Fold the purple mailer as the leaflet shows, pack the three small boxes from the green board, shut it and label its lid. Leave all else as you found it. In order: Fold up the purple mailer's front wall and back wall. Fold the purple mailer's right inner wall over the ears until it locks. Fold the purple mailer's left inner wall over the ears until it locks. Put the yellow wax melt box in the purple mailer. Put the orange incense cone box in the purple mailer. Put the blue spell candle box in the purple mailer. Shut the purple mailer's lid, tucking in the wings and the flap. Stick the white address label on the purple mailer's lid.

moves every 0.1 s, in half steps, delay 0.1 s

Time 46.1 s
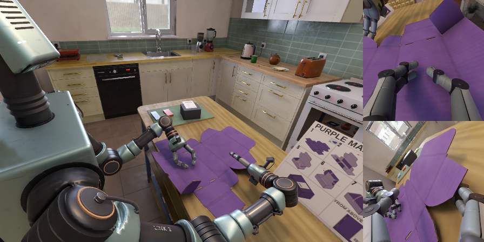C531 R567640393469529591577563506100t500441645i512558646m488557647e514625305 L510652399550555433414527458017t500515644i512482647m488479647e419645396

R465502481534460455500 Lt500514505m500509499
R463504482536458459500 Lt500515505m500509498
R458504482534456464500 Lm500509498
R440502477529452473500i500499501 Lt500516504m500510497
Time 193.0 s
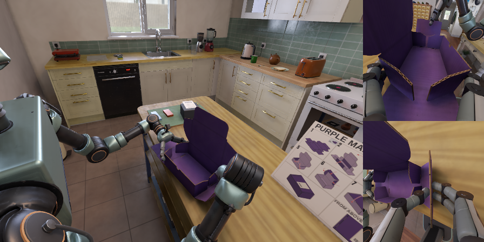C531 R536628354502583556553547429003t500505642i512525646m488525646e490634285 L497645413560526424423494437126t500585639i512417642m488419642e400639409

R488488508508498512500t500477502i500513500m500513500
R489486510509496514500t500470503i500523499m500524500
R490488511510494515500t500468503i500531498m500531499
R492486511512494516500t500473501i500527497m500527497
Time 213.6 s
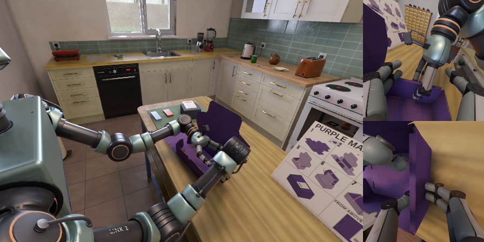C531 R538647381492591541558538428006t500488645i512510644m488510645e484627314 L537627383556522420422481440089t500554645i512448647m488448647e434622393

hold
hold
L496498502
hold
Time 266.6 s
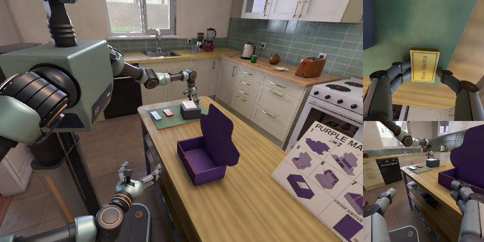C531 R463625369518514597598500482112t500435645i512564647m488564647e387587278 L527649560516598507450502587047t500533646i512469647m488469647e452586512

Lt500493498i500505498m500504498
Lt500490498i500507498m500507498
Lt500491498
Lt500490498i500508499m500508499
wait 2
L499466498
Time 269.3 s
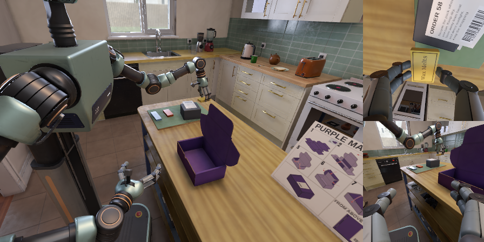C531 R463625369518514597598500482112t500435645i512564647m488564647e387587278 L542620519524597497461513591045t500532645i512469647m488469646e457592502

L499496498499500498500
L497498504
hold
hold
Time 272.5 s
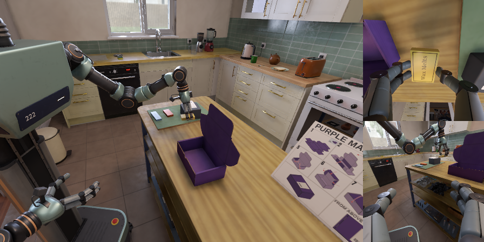C531 R414625351535514593594500465112t500435645i512564647m488564647e323587275 L511622462522597493490510599045t500532645i512469647m488469646e427602471

L521504377504520503500
L530502382505518502500
L535500383505518502500
L536500385505518502500
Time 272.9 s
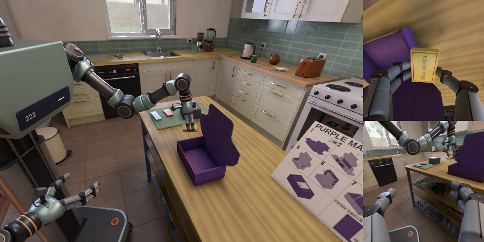C531 R414625351535514593594500465112t500435645i512564647m488564647e323587275 L514624436519598493503506600045t500532645i512469647m488469646e432602448

L538500384504518500500
L534504391504516500500
L524522420503512501500
L513544452
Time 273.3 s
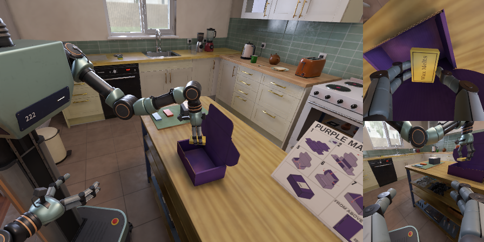C531 R414625351535514593594500465112t500435645i512564647m488564647e323587275 L522625412517598495515503599045t500532645i512469647m488469646e438592430

L504566485500502500500
L500578500
L497582504
L497572504499500498500
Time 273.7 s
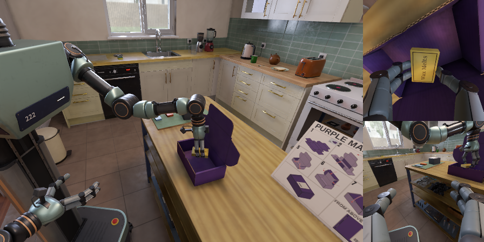C531 R414625351535514593594500465112t500435645i512564647m488564647e323587275 L524638405516599495518502598045t500532645i512469647m488469646e438591427

L498556501
L499538503
L497518504
L497504504
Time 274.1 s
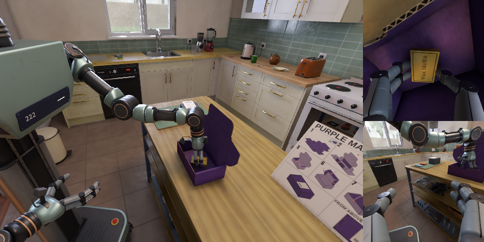C531 R414625351535514593594500465112t500435645i512564647m488564647e323587275 L524651405516599495518502598045t500532645i512469647m488469646e437592428

hold
hold
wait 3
L500498504
hold
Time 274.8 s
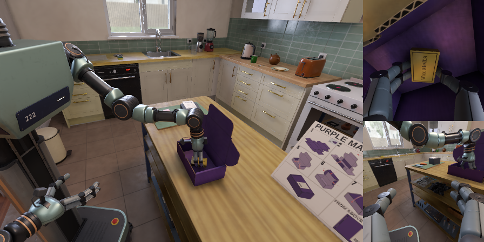C531 R414625351535514593594500465112t500435645i512564647m488564647e323587275 L524651405516599495518502598045t500532645i512469647m488469646e437592428

hold
L496500502
hold
Lt500495499i500504499m500504499
Lt500500501i500500501m500501500
Lt500502500i500498500m500498500
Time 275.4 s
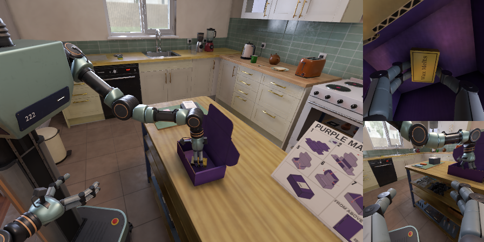C531 R414625351535514593594500465112t500435645i512564647m488564647e323587275 L524651406517599495518502598046t500532645i512469647m488469646e437592428

Lt500503500i500497500m500497500
Lt500503499i500496500m500496500
Lt500504500i500494500m500495500
Li500493500
Li500494500m500498500
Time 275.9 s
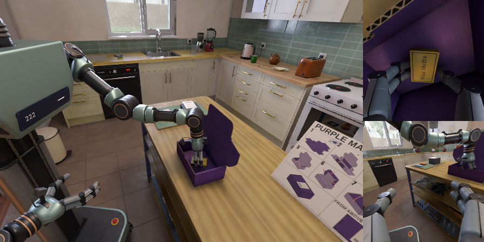C531 R414625351535514593594500465112t500435645i512564647m488564647e323587275 L524651406516599495518502598055t500537645i512465646m488464647e437592428

Li500495500
hold
hold
hold
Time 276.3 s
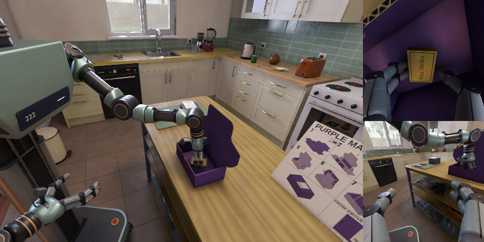C531 R414625351535514593594500465112t500435645i512564647m488564647e323587275 L524652406516599495518502598059t500538646i512461646m488463647e437592428

L499492503i500500501
L499464503
L499432503i500502500
L498414501i500502500
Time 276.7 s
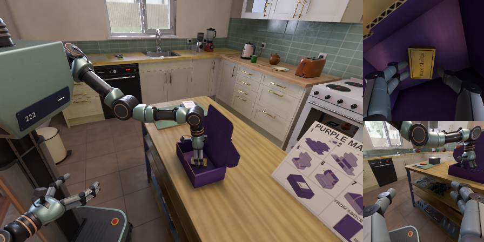C531 R414625351535514593594500465112t500435645i512564647m488564647e323587275 L524647406517599495518502598059t500538646i512460647m488463647e437592428

L498414501
L498416501
L498418501i500501500
L496448502
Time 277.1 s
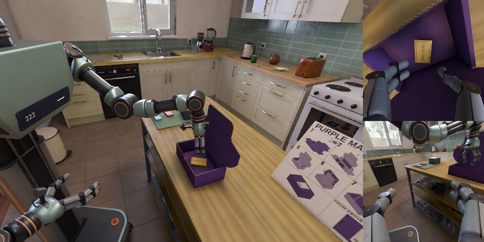C531 R414625351535514593594500465112t500435645i512564647m488564647e323587275 L524630406517598495518502598058t500538646i512462647m488463647e439590427

L498478501
hold
L499498503
L496500511500496500500t500502500i500499500m500498500
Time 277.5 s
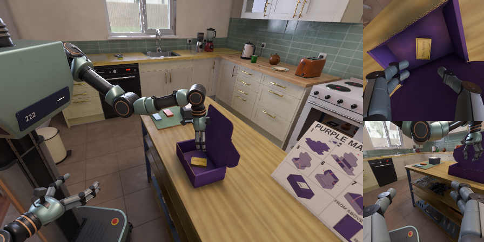C531 R414625351535514593594500465112t500435645i512564647m488564647e323587275 L524625405516599495518502598058t500538646i512462647m488463647e440588426

L481500549500476500500
L463498591499454498500
L456498612499442498500
L454498617500438500500
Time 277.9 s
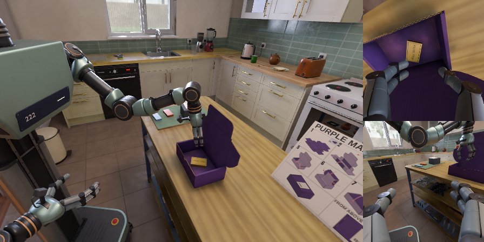C531 R414625351535514593594500465112t500435645i512564647m488564647e323587275 L520625417518598499497502600061t500540646i512462647m488462647e437594430

L455500615500438500500
L456500612500440500500
L457500614499440494500
L455498615499440489500
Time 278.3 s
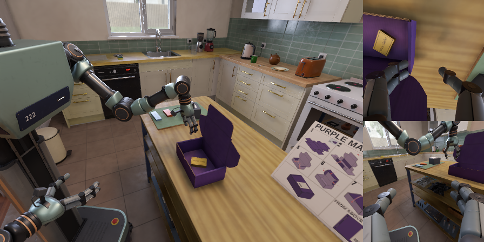C531 R414625351535514593594500465112t500435645i512564647m488564647e323587275 L511625441518598506454503589061t500540646i512462647m488461647e431603444

L453500615497440488500
L455498615493440490500
L456498616491440495500
L456498616493440499500
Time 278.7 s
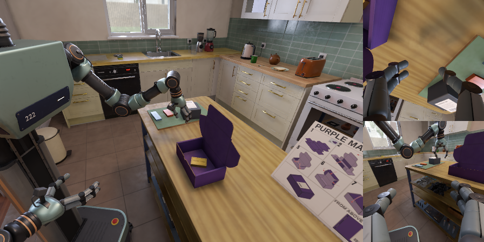C531 R414625351535514593594500465112t500435645i512564647m488564647e323587275 L501625465522597512422510561061t500540646i512462647m488461647e422608464

L456500616493438503500
L457500614494438507500
L458498611496438511500
L458496613499436512500
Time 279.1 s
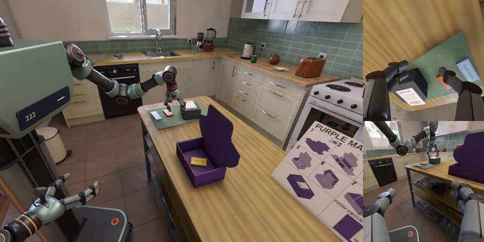C531 R414625351535514593594500465112t500435645i512564647m488564647e323587275 L492625489513598515403509522061t500540646i512462647m488461647e414603489

L458498613501438511500
L458498613502438508500
L457498614500438504500
L459498604501444502500
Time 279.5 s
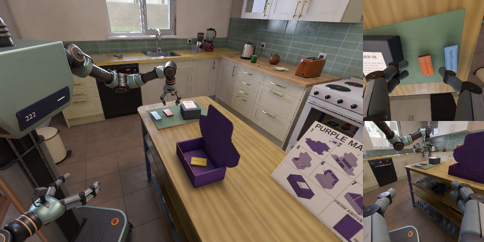C531 R414625351535514593594500465112t500435645i512564647m488564647e323587275 L484625513498598517403502476061t500540646i512462647m488461647e409592504

L473498564500464500500
L490496525
hold
hold
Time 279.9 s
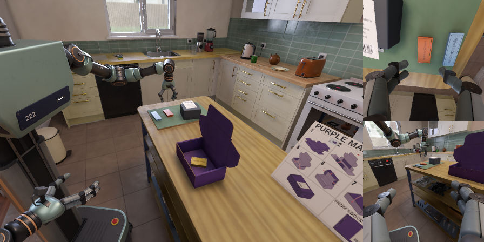C531 R414625351535514593594500465112t500435645i512564647m488564647e323587275 L479625525494599516410502456061t500540646i512462647m488461647e405584512

L496498497
hold
L497520499
L501560497
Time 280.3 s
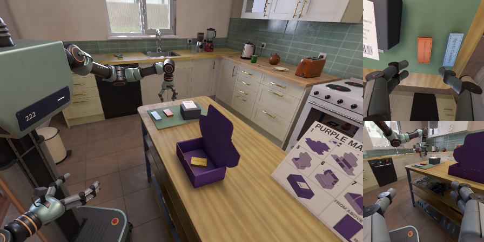C531 R414625351535514593594500465112t500435645i512564647m488564647e323587275 L479625524494599516410502456061t500540646i512462647m488461647e405584513

L502592495
L498598496
L497580499
L497554499502500499500
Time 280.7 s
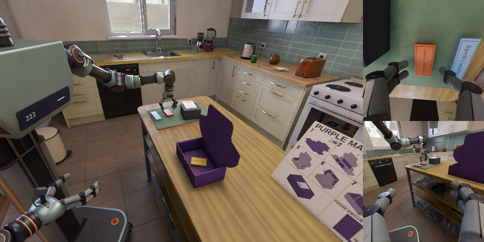C531 R414625351535514593594500465112t500435645i512564647m488564647e323587275 L479643524494599516410501456061t500540646i512462647m488461647e404591508

L497530499
hold
hold
hold
hold
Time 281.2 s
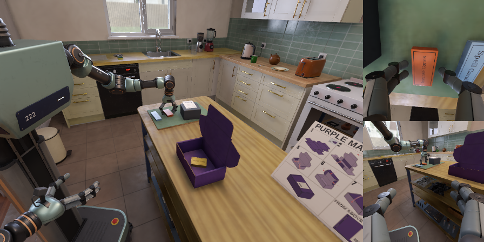C531 R414625351535514593594500465112t500435645i512564647m488564647e323587275 L479649524494598517410502456061t500540646i512462647m488461647e404594505

hold
L499498498
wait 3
Lt500492500i500508500m500508500
L497496499t500488500i500512500m500512500
Lt500488500i500512500m500512500
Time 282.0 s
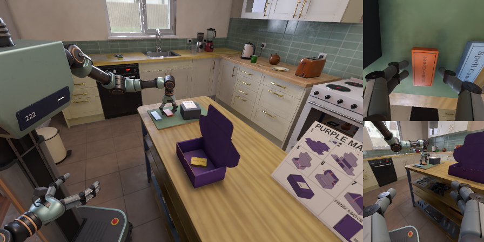C531 R414625351535514593594500465112t500435645i512564647m488564647e323587275 L479649524494598517410502456058t500538646i512463647m488463647e404594505

L497498499t500499500i500501500m500501500
Lt500496499i500503499m500503499
Lt500492497i500506498m500505498
Lt500489497i500508498m500508498
hold
Li500508499
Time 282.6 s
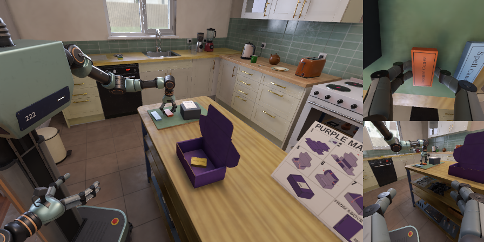C531 R414625351535514593594500465112t500435645i512564647m488564647e323587275 L479649523494598517410502456040t500529645i512471646m488471646e404594505

hold
hold
L498466501
L498436501
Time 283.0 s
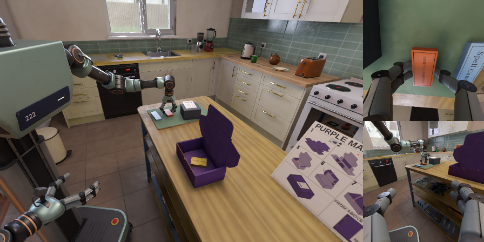C531 R414625351535514593594500465112t500435645i512564647m488564647e323587275 L479649523494598517410502456040t500529645i512472647m488471646e404594505

L497420499
L496420497
L497418499
L500426500
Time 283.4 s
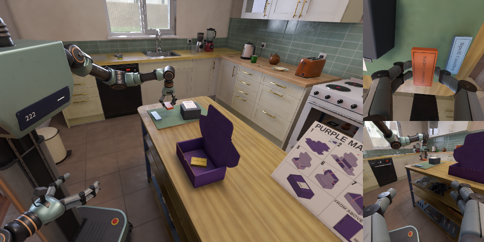C531 R414625351535514593594500465112t500435645i512564647m488564647e323587275 L479633523494598517410502456040t500529645i512472647m488471646e404589510

L498454501
hold
hold
hold
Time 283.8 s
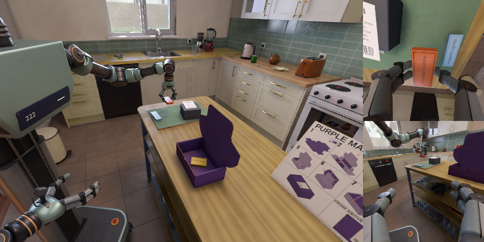C531 R414625351535514593594500465112t500435645i512564647m488564647e323587275 L479625523494598517410502456040t500529645i512472647m488471646e405584512

hold
L514498451500528500500
L531498403500556500500
L541498376500572496500
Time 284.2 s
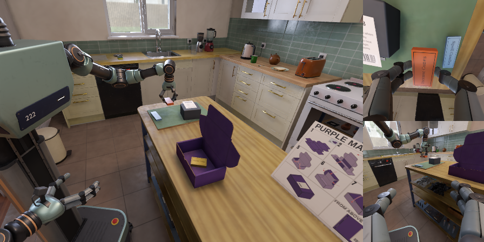C531 R414625351535514593594500465112t500435645i512564647m488564647e323587275 L481625517496598517405502468040t500529645i512472647m488471646e406586510

L542496378500572491500
L538496384500570491500
L536498385500570491500
L538500384500570491500
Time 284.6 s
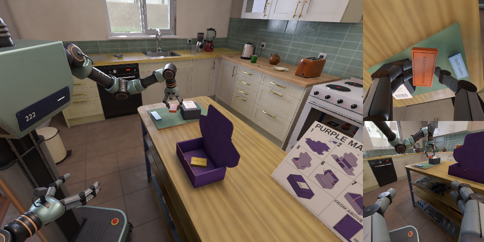C531 R414625351535514593594500465112t500435645i512564647m488564647e323587275 L491625493510598516402507518040t500529645i512472647m488471646e412598496

L540498384503570492500
L540498384505570496500
L540498384506570499500
L539498386509566505500
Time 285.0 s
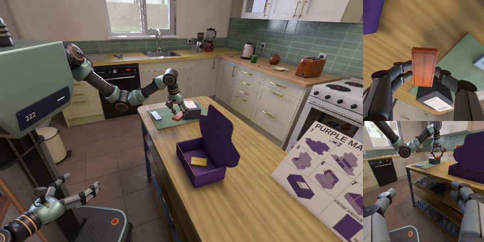C531 R414625351535514593594500465112t500435645i512564647m488564647e323587275 L500625468521597510424510564040t500529645i512472647m488471646e418607475

L540498384510568506500
L542498383506570508500
L541498385502570510500
L542498387501570506500
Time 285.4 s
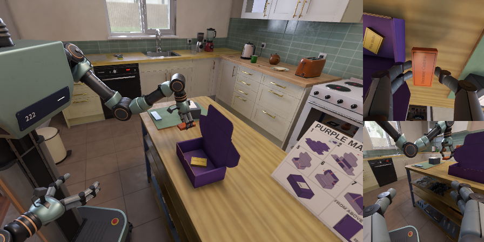C531 R414625351535514593594500465112t500435645i512564647m488564647e323587275 L509625443519598505463502593040t500529645i512472647m488471646e427607451

L540498388499570503500
L540496388498568501500
L540498388499568498500
L536506399499562498500
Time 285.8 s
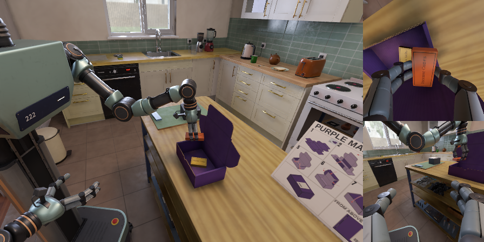C531 R414625351535514593594500465112t500435645i512564647m488564647e323587275 L518625419516599496512502599040t500529645i512472647m488471646e434598435

L528518416500552500500
L518542449499532498500
L505564487499512498500
L497578504
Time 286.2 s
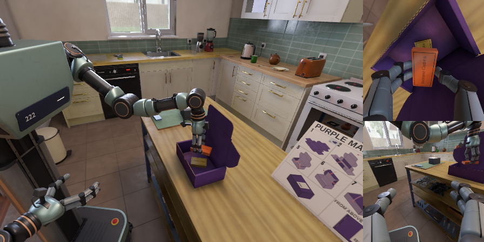C531 R414625351535514593594500465112t500435645i512564647m488564647e323587275 L523631404515599491542501591040t500529645i512472647m488471646e439590427

L496574506
L497558504
L499540503
L499518503
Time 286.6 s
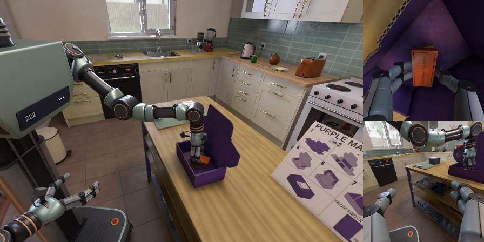C531 R414625351535514593594500465112t500435645i512564647m488564647e323587275 L523646404515598491543502590040t500529645i512472647m488471646e437593428

hold
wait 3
L499498503
L498498505
hold
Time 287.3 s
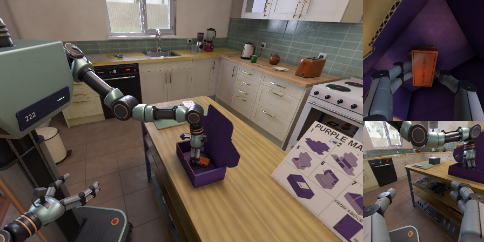C531 R414625351535514593594500465112t500435645i512564647m488564647e323587275 L523647404515598491542502591040t500529645i512472647m488471646e437593428

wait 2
Lt500495499i500504499m500504500
Lt500499500i500501500m500501500
Lt500502500i500498500m500499500
Lt500503500i500497500m500497500
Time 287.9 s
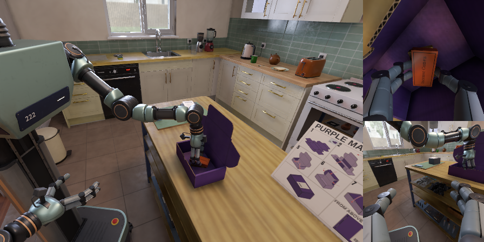C531 R414625351535514593594500465112t500435645i512564647m488564647e323587275 L523647405515598491542502591041t500529645i512471647m488471646e437593428

Lt500503500i500496500m500496500
Lt500503500i500496500m500496500
L498498501t500503500
Li500498500
Lt500502500
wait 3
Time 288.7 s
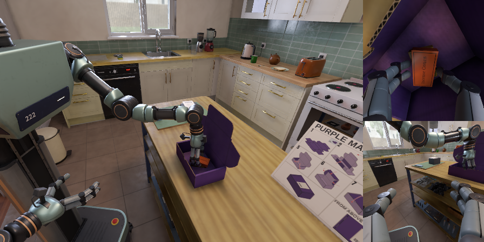C531 R414625351535514593594500465112t500435645i512564647m488564647e323587275 L523647404515598491542502591052t500535645i512466647m488466646e437593428

L499454503
L499412503
L498390501
L496400502
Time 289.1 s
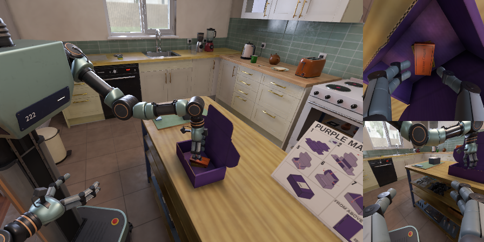C531 R414625351535514593594500465112t500435645i512564647m488564647e323587275 L523636405515598491542502591053t500536645i512466647m488466646e437592428

L498432501
L496476502
hold
hold
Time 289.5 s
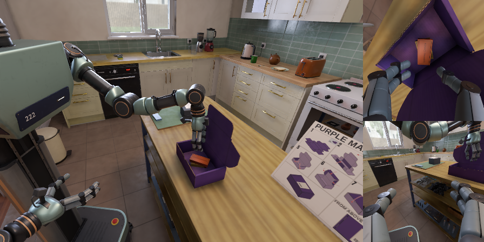C531 R414625351535514593594500465112t500435645i512564647m488564647e323587275 L523625404515598491542502591053t500536645i512466647m488466646e439589427

L475490541502476499500t500502500i500498500m500498500
L453482578503452496500
L438488598502440495500
L438498598502438495500
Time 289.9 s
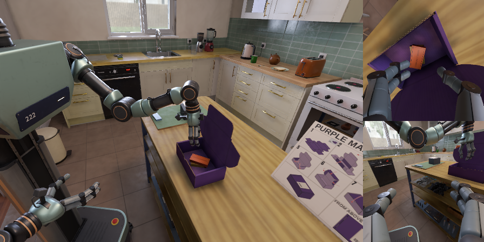C531 R414625351535514593594500465112t500435645i512564647m488564647e323587275 L517623414518598496522500598055t500537645i512464647m488465646e435595429

L440516597503438496500
L445532593503438496500
L448544587505440496500
L450548581505444497500
